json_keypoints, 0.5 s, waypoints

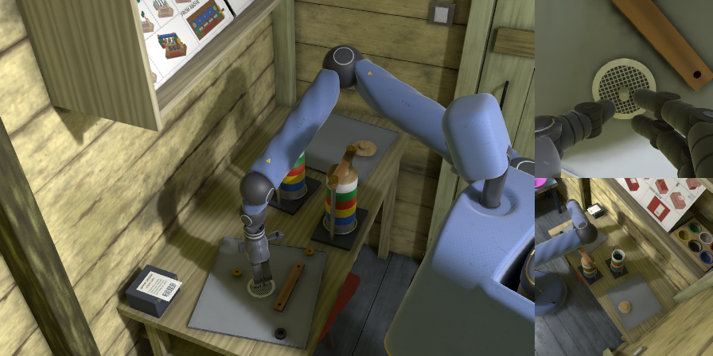R 604 184 66, 0 1 -100, -88 47 0, 17, tips 0 -20 177, 15 19 178, -15 19 178. Base. Camera -272 932 1432, 56 -52 -65, -71 -70 -5
{"arm": {"points": [603.8, 182.7, 186.3, 620.2, 175.4, 66.2, 587.6, 192.7, 66.4], "thumb": [0.0, -20.5, 176.9], "index": [15.2, 19.0, 177.9], "middle": [-15.2, 18.8, 177.8]}, "base": [0.0, 0.0, 0.000]}

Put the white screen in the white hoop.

{"arm": {"points": [605.2, 181.5, 162.2, 621.7, 174.1, 42.1, 589.0, 191.4, 42.3], "thumb": [0.0, -20.4, 177.0], "index": [15.2, 19.3, 177.9], "middle": [-15.2, 19.3, 177.8]}}
